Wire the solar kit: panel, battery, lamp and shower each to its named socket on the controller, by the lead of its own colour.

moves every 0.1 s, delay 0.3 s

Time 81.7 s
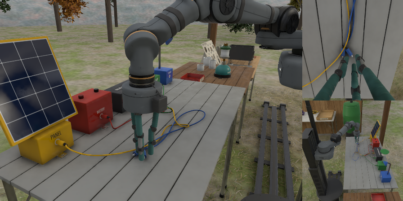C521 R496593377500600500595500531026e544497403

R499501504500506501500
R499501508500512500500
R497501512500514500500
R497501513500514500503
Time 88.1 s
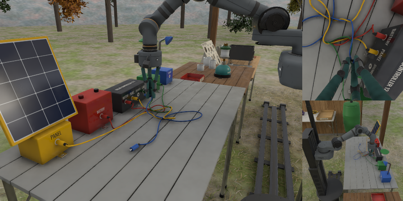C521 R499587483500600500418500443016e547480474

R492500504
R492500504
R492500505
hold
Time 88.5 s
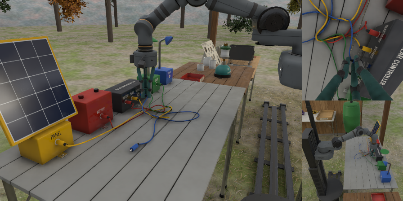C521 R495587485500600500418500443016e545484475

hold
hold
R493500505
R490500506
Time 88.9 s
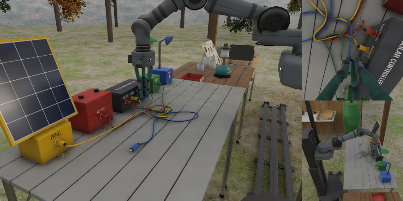C521 R494587486501600499417500444016e544486475

R491500506
hold
hold
R493500505
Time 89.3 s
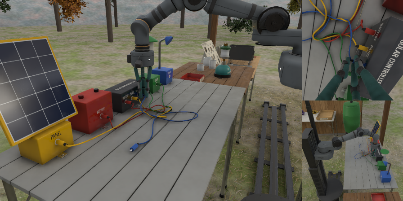C521 R493587486502600499417501444016e543488475

R497500502
R502500499
R503500499
hold
hold
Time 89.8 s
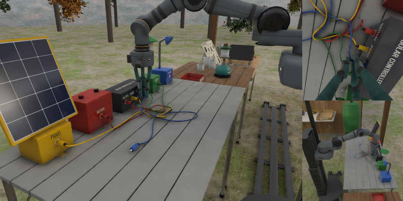C521 R493587486500600500418500443016e544485475

R503499499500500499510
hold
R501499499
hold
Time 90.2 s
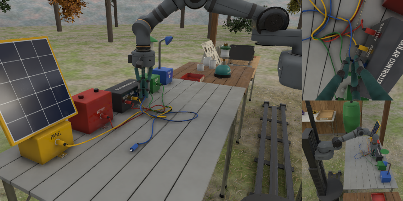C521 R493587486499600500418500443016e544485475

R501499499
R507492496
R513486490500499500500
R514489475500492500500
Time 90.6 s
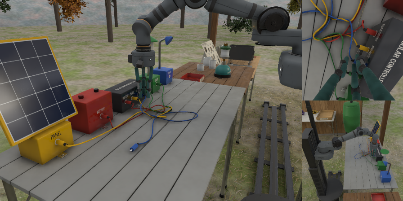C521 R494587486500600500418500443026e544484475

R510496459500484500500
R501499447500477499500
R493500443500474499513
R489500442500472500500
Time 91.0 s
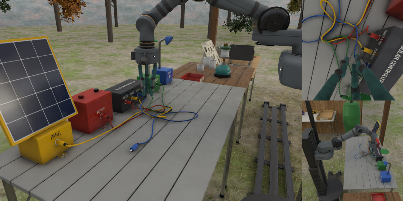C521 R499582478499600500423500436026e548476469

R489500442499472500500
R490500442499472499500
R489500441500472500500e494513463
R490501442500472500500
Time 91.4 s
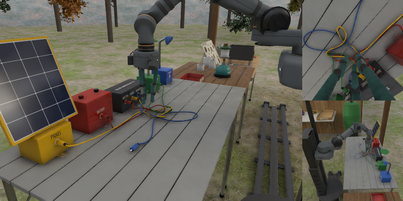C521 R496582453500600500454500411038e545477453

R490500442499472500500
R489500442499472500500
R489501442500472501500
R490501444500473501500
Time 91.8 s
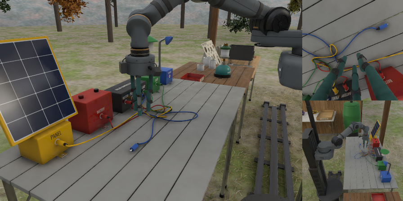C521 R491582424501600500501500400039e542483436

R491500447500475500500
R492500458500480500500
R494500470500485501500
R496500486499492501500
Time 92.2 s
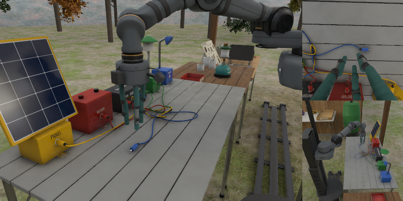C521 R487582399501600500541500409039e540492418

hold
hold
hold
hold
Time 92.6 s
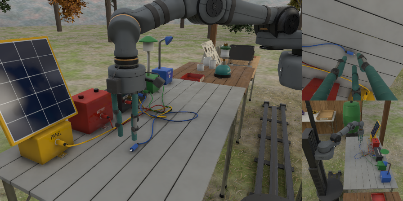C521 R486582391500600500554500416039e539497412

hold
R504509507500497500494
R509518514501493500500
R509522515500493500500
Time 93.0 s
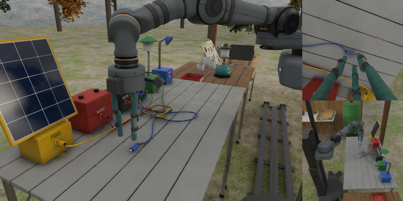C521 R486582391500600500554500416039e539496412

R507522510500495500500
R504522505500497500500
R501519501
R500511500
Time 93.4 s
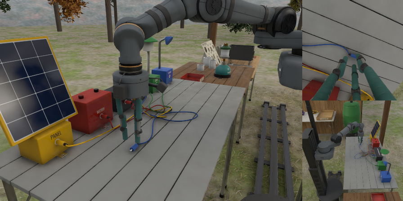C521 R489590396500600500560500420033e540496416

R500504500500501500489
R502502499500506500500
R503502499500510500500
R502502500500508500500
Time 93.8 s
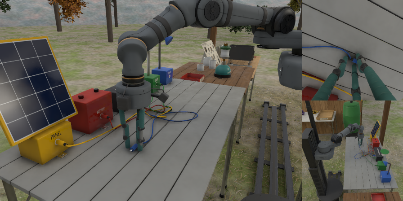C521 R489596397500600500562500421032e539499416

hold
hold
R501502500500500499490
R501502500500500499490
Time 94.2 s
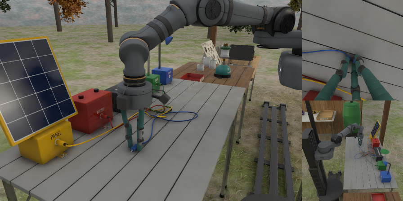C521 R490596396499600500553500415022e540498416

R501502500500500500479
hold
hold
R501501499
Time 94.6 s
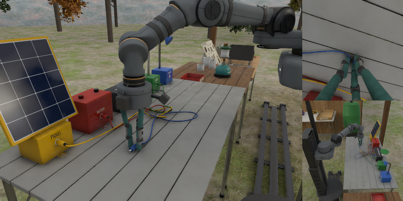C521 R490597396500600500553500416017e540498416

hold
hold
R501487500
R502472503500502500500
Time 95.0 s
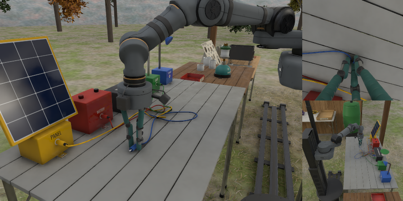C521 R490597396500600500554500416016e540498416

R506465516501506500500
R513470531501510501500
R518482546502514502500
R522494555502517502500e517474539
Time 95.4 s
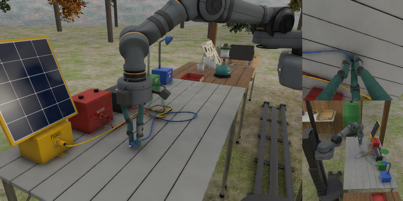C521 R491589398499600500551501414016e542489419

R524499558502519502500
R524500559502520501500
R524500559503519501500
R524500559504519501500
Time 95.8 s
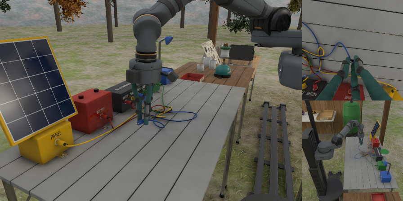C521 R500582422495600504527505404016e550476436

R524500559504519501500
R524500559504520501500
R524500559504520501500
R524500558504519501500
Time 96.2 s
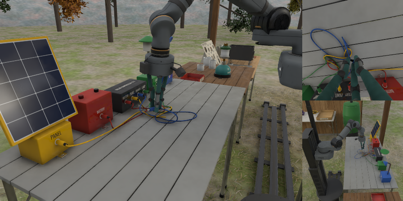C521 R511582448494599510498510400016e556469451

R524499558504519501500
R524500559504519500500
R525500560504519500500
R524500559504519500500
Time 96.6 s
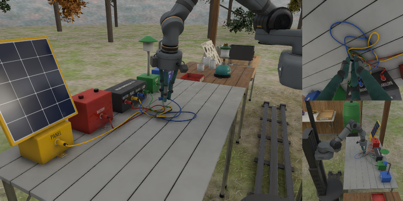C521 R520582471496599515471514405016e562465465

R525499558504520499500
R525500558504520499500
R524500558505519499500
R523500555504517499500
